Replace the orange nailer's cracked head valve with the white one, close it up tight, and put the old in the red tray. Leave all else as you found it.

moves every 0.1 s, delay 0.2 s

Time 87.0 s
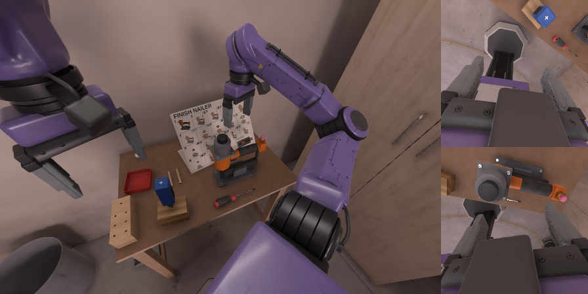C544 R514577363500600500568500574094e581563334 L453554289500600500568500574094e419521216 E453544

hold
B500500497
B502500488
B504500476
B506500463
B507500452
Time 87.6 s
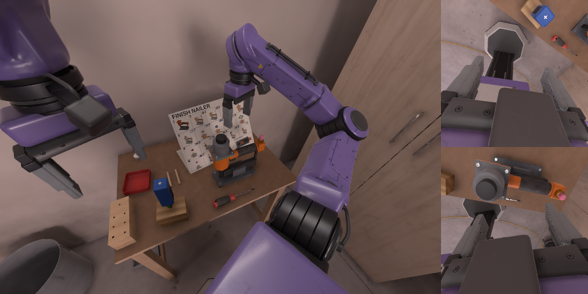C544 R514577363500600500568500574094e580563335 L454554289500600500568500574094e419521215 E453544

L501500501 B508500441
B509499432
R501500500 B511499425
L501500500 B512499420
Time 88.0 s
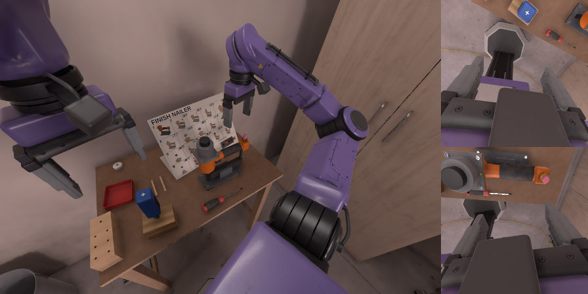C544 R514577363500600500568500574094e579563336 L454554289500600500568500574094e419521213 E453544

L501500501 B512499417
B512499415
B512499416
B512499419
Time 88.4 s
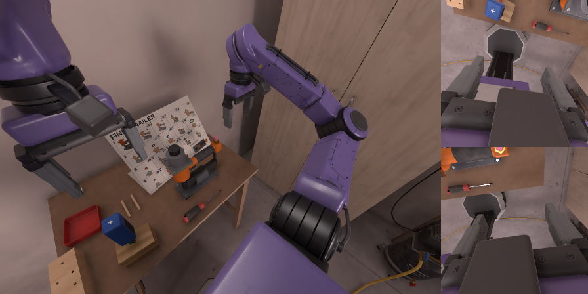C544 R514577363500600500568500574094e578563336 L454554289500600500568500574094e420521213 E453544

B511499423
B510499429
B509499437
B508499447
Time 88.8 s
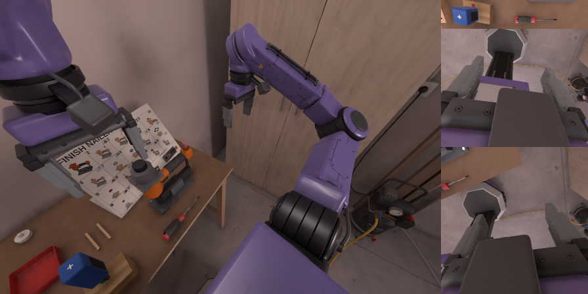C544 R514577363500600500568500574094e578563336 L454554289500600500568500574094e419521213 E453544

B506500458
L499500499 B505500470
B503500482
L498500498
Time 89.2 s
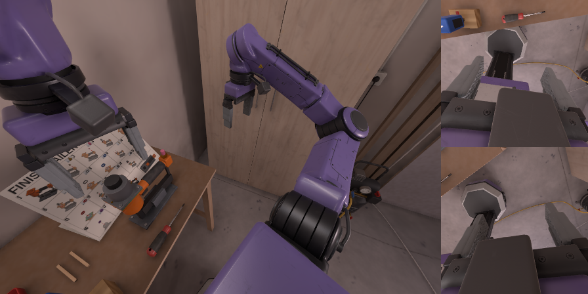C544 R514577363500600500568500574094e580563335 L454554289500600500568500574094e419521215 E453544

R499499499
hold
hold
hold
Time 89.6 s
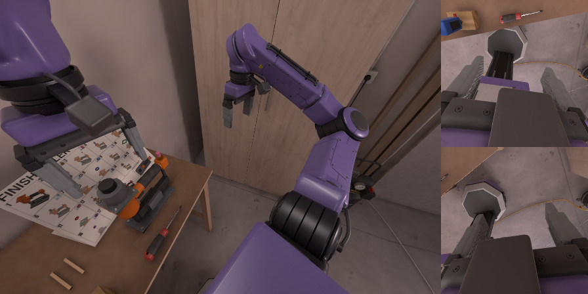C544 R514577363500600500568500574094e581563334 L454554289500600500568500574094e419521216 E453544

hold
E505501
E525503
E558507
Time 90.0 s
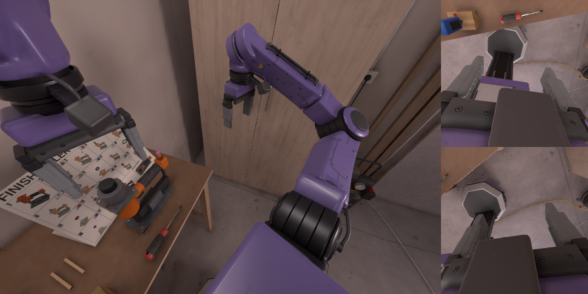C544 R514577363500600500568500574094e581563334 L454554289500600500568500574094e418521216 E453544

E593511
E621514
E633515
E627514
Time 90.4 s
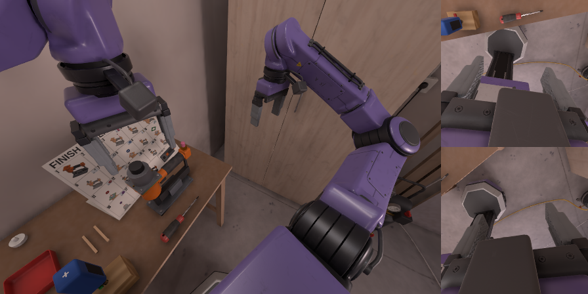C545 R545576357500600500583500556094e603562313 L469554299500600500583500556094e418521235 E467545

E604512
E568508
hold
hold
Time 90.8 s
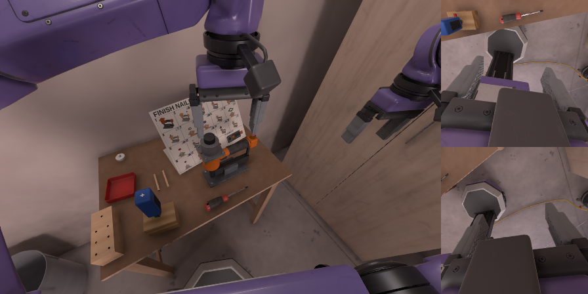C549 R601575321500600500600500509094e632561254 L507553306500600500600500509094e432519275 E495548

hold
hold
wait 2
R490500502501499500500 L496503499500497500500
R479501504501498500500 L492506499500493500500
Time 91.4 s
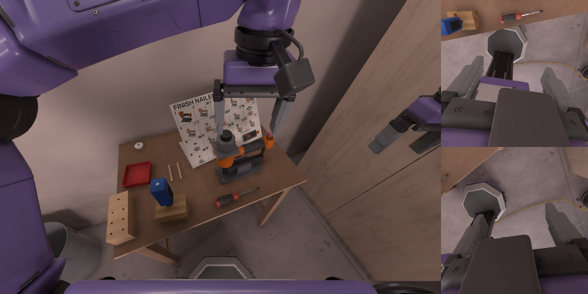C549 R608575312500600500600500501094e633561244 L513552305500600500600500501094e436519281 E500549

R463502506502497500500 L485511499500486500500
R450502509503496500500e495487514 L479515498500481500500
R439503510504495501500e493483518 L475519498500478500500
R434504512504494501500e490479522 L474520498500477500500
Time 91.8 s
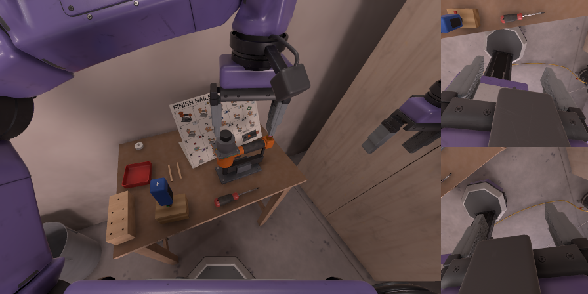C549 R603575313500600501600500503094e632559245 L511554305500600500600500508094e433520281 E500549

R431504512505494502500e487475524 L474521498500476500500
R431504512505494501500e484473526 L474521498500475500500
R431503512505494502500e481473528 L473521497500475500500
R431503512505494502500e478473530 L473520497500475500500
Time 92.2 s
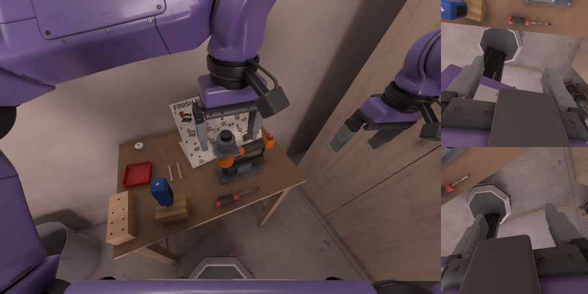C549 R583576317500600505600500509094e630553251 L503560304500600500594500533094e424523282 E500549

R430503512505494502500e474471530 L473520497499475500500
R430504511505494502500 L474521498499476500491
R431504511505494501500 L474521498499476500500
R431504512505494501500 L474521498500476500482
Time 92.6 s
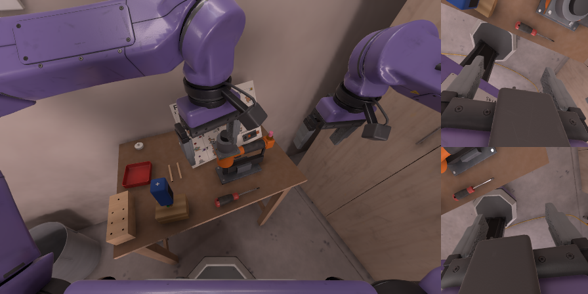C549 R561577320498599510599500515094e623543261 L494567303500600500581500558094e414526282 E500549

R431503512504494501500e460478534 L473520497500475500500
R431503512504494502500e457482533 L474521497500475500500
R433503511504494502500e457486531 L474521497500475501500
R438503511505494502500e458488527 L474521498500476501500
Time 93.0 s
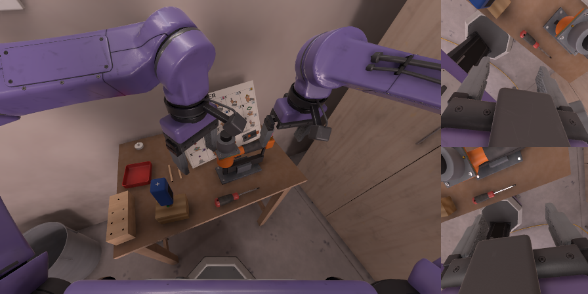C549 R538579324497599515598499522094e610534271 L486574303501600500562500578076e405530280 E500549

R449502508e465492521 L474520498500476501500
R463501506503497501500 L474520497500476500500
R478501503502498501500 L474521497500475500500
L474521497500475500500
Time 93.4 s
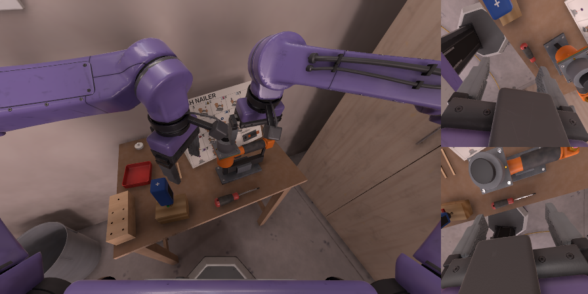C549 R518580327495598518596500528094e596529280 L477581302500600500538500593076e397535277 E500549

L475521498500475500500
L475520498500476500500
L475520497500477500500
L476518497500478500500
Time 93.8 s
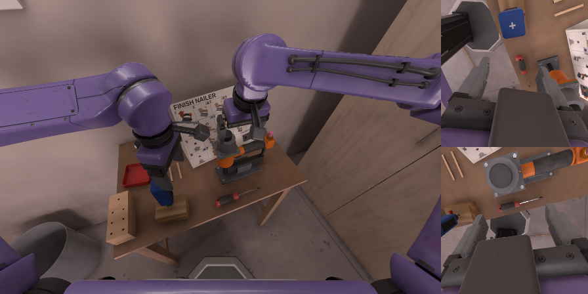C549 R512580328494598520596500530094e592528283 L468588301500600500510500600076e389540273 E500549

L480515498500482501500
L486511499500486501500
L492506499
hold
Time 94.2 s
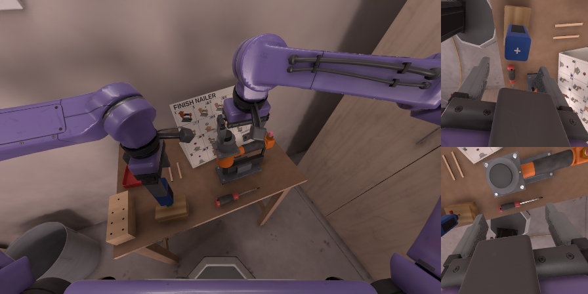C549 R512580328494598520595500530094e592528283 L461594300501600500485500599076e383545269 E500549

L499501500500499500500
hold
hold
hold
L497507499
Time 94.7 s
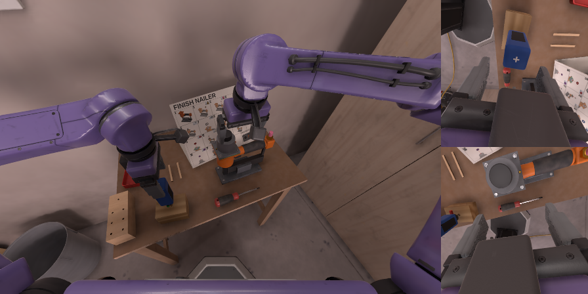C549 R512580328494598520596500530094e592528283 L459596300500600500478500597076e381546267 E500549

L494516499500501500500
L491531498
L491541499
L493546499
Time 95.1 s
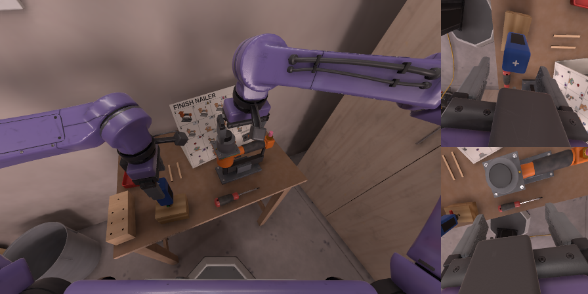C549 R512580328494598520596500530094e592528283 L457599300500600500478500598076e380547267 E500549

L497543499
L499535499
L500527499
L500516500
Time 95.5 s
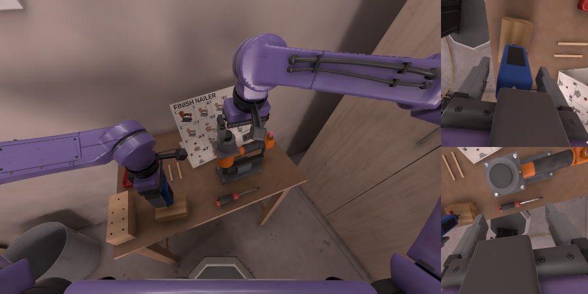C549 R512580328494598520596500530094e592528282 L455613299500600500478500598076e378553267 E500549

hold
hold
hold
R500500500
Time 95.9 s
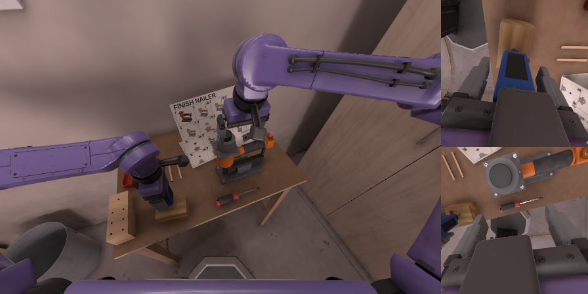C549 R512580328494598520596500530094e592528283 L455619299500600500478500598076e378555268 E500549

hold
L500500500500500500460
L500500500500500500460
L500500500500500500460
L500500500500500500490
L500495500500500500490
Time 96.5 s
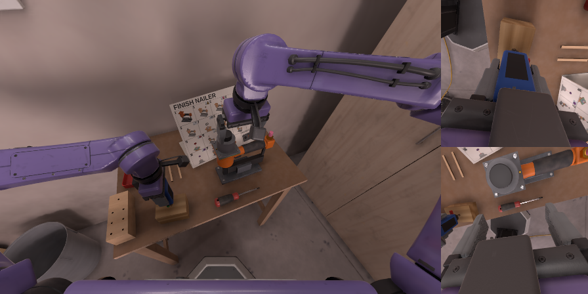C549 R512580328494598520596500530094e592528283 L455619299500600500478500598046e378555268 E500549

L500486500500500500490
L500472500
L501458500
L501449501500501500500
L501447503500502500500
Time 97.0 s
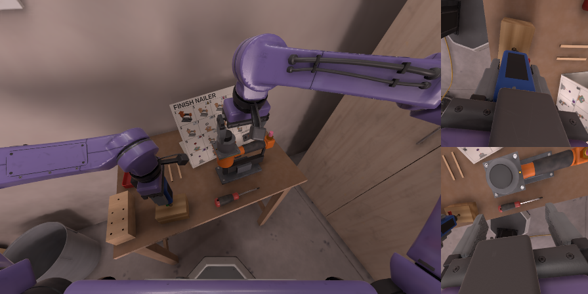C549 R512580328494598520596500530094e592528282 L455615299500600500478500598046e378554267 E500549

L501452508500507500500
L501461516500513500500
R500500500501499501500 L503469522500519500500
R499499499504498502500 L504474527500523500500
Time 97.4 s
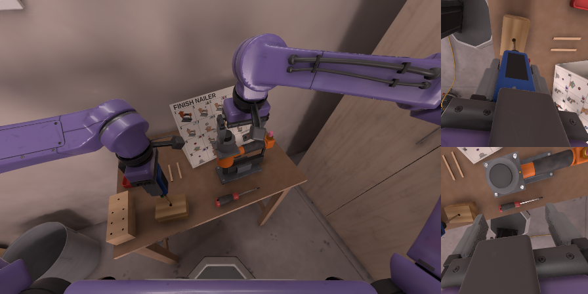C549 R512580328494598520596500530094e592528283 L455599300500600500481500598046e379548265 E500549

R498499499508496504500 L506476528500524500500
R497498498513495505500 L508478529501524500500
R496497497517493507500 L509479529501523500500
R495496497519492508500 L511480529501523500500
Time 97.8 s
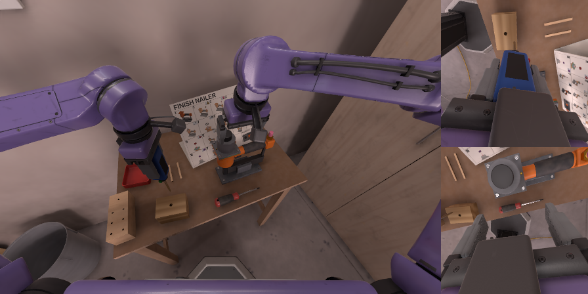C549 R512580328492597523595500531094e594529282 L456590308500600499504501600046e383543268 E500549

R495496497520491509500e525513491 L513480528500524500500e521489517
R494496498520491509500e525515492 L516481527500524500500
R493496498521491509500e523516493 L520483526500524500500
R491496497521491509500 L522484524501524500500
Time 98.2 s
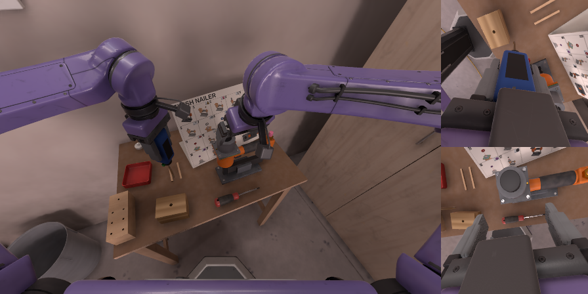C549 R510579327481589541592501539094e601531279 L459583318500600499530500595046e390538273 E500549

R482496495521491510500 L524485521501524500500
R467496493520491511500 L526485519501524500500
R454497492519491511500e484498515 L527485515500523500500
R446497492517491511500e474496521 L528486513500522500500
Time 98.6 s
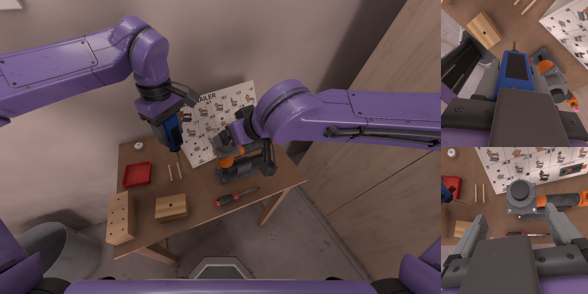C549 R507578326468575558587500549094e607536277 L466578326500600499555501583046e398535278 E500549

R449498493515492510496e473497522 L525489509500519499500
R459498494512494508500e476499519 L521492506501515499500
R473499496508496506500e484500513 L515494502501510499500
R486499497
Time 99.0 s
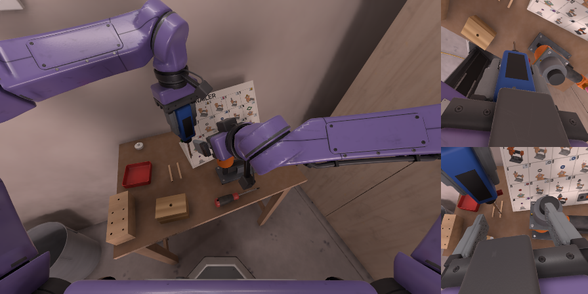C549 R492577324454558567582500557090e601535282 L475574331500600499575501567046e408531283 E500549

L503497500500502500500
hold
L500499500
hold
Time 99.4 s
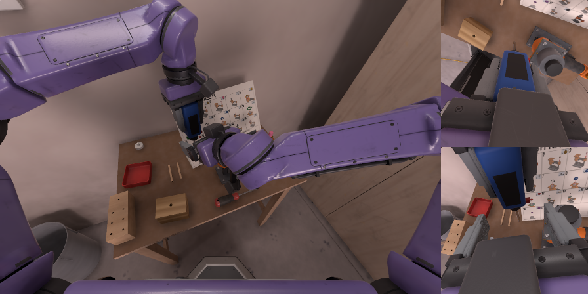C549 R485576323448550569580500560090e596534285 L479573332500600500580500560046e411531284 E500549

hold
hold
R495504506
R489509513500499501500
R482515521
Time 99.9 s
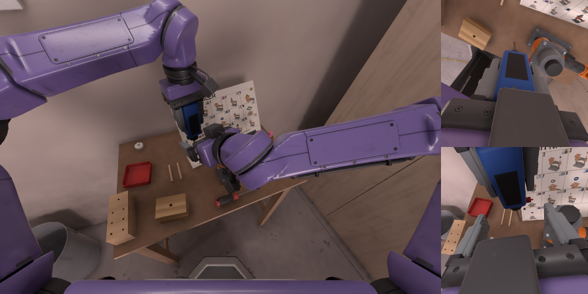C549 R485577323448550569580500560090e596535285 L479573332500600500580500560046e411531284 E500549

R479517524
R480517523
R483514519
R489509511
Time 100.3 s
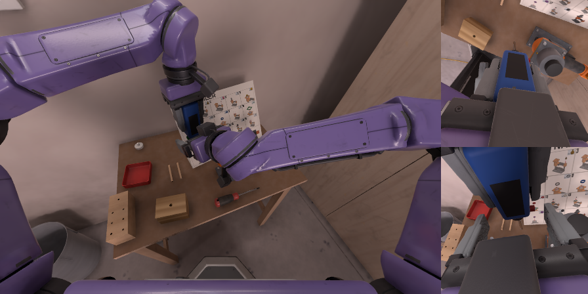C549 R479581329447550569580501560090e592536289 L479573332500600500580500560046e411531284 E500549

hold
hold
hold
hold
